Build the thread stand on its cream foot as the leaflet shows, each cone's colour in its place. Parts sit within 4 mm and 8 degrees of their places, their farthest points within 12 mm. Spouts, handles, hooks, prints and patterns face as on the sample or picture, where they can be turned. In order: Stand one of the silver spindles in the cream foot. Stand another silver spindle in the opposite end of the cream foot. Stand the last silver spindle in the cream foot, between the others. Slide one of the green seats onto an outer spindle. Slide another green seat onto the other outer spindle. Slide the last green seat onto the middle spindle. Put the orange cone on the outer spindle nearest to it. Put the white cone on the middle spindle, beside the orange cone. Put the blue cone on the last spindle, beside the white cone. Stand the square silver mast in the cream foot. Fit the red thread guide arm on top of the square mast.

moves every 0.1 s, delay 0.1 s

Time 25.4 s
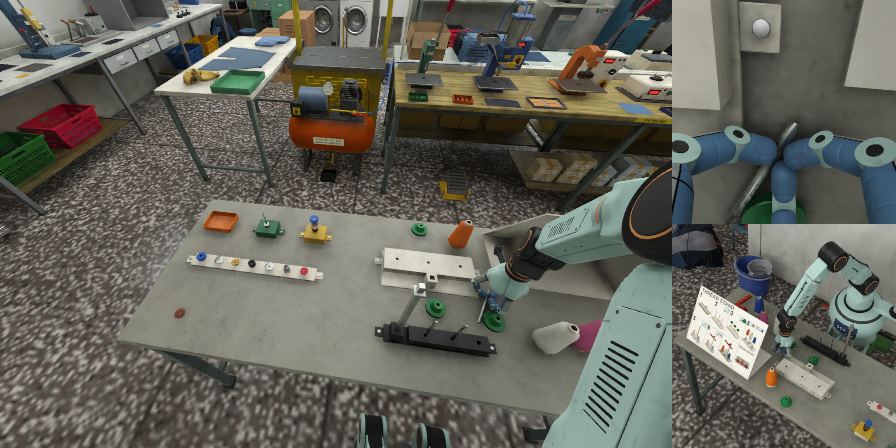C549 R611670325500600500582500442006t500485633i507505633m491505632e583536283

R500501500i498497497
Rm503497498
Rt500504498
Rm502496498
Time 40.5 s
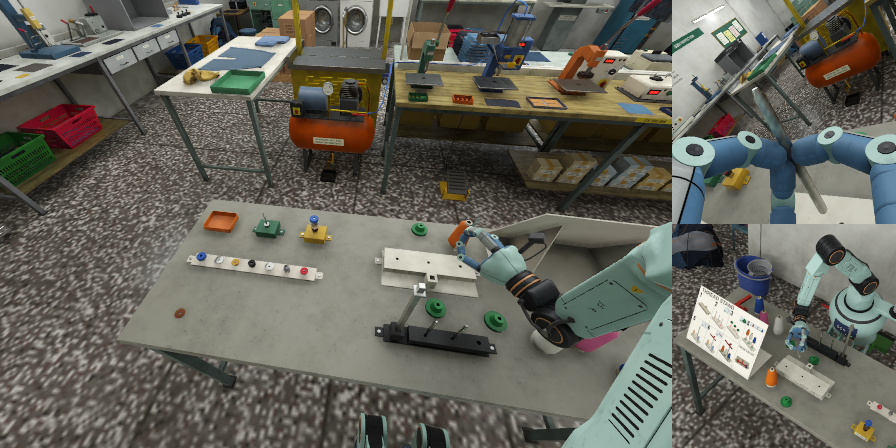C549 R585624348463508593538592507003t500493633i512508633m493503633e589534277

R518526501507510490500
R514526500505508491500
R509524500503505494500
R504523500
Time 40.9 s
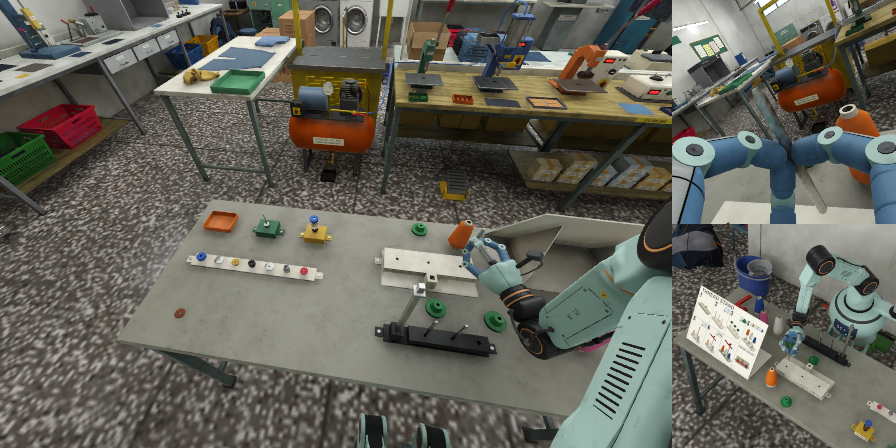C549 R594636349478502598555583510003t500493633i512508633m493503633e597549286

R501519500501501500500
R500516500
R500509500
R500503500
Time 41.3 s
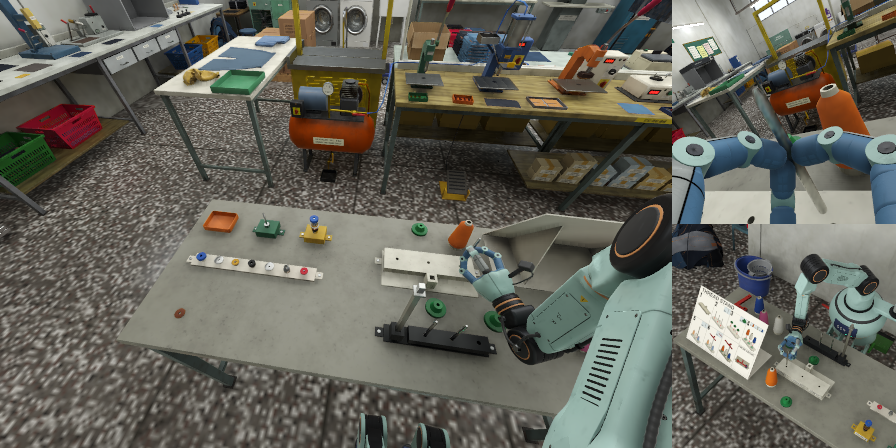C549 R594643349480501598555583511003t500493633i512508633m493503633e599555289

hold
hold
R501503500499500499500
R501506499
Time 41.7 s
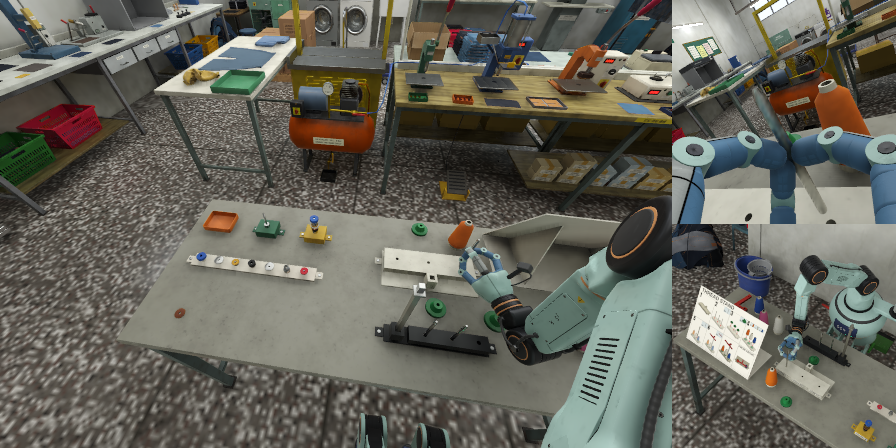C549 R594644349480501598555583510003t500493633i512508633m493503633e599556289

R500506498499500499500
R500506498
hold
hold
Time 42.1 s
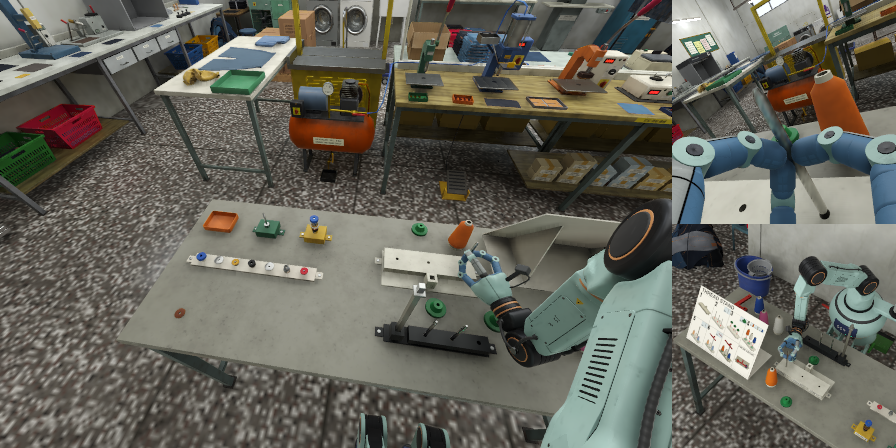C549 R594647348480503598557582509003t500493633i512508633m493503633e600558289

hold
R499501500
R499502501
R500503501
R500503500
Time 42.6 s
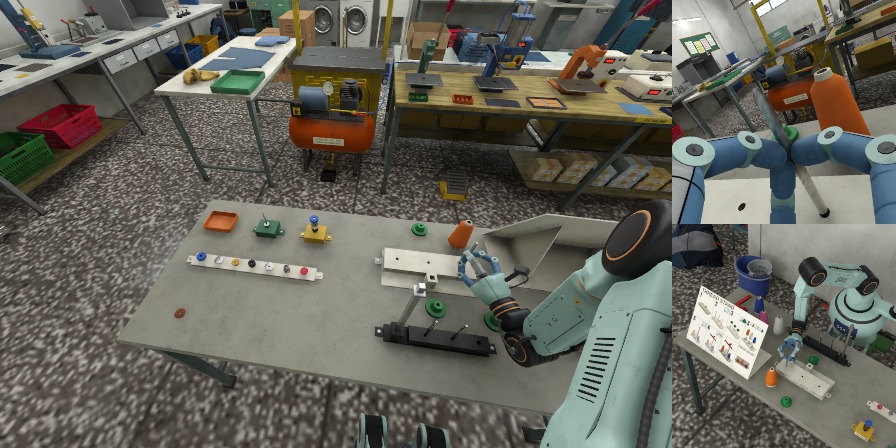C549 R594648348480503598557582509003t500493633i512508633m493503633e600558290

R500503500
R500503500
R500503500
hold
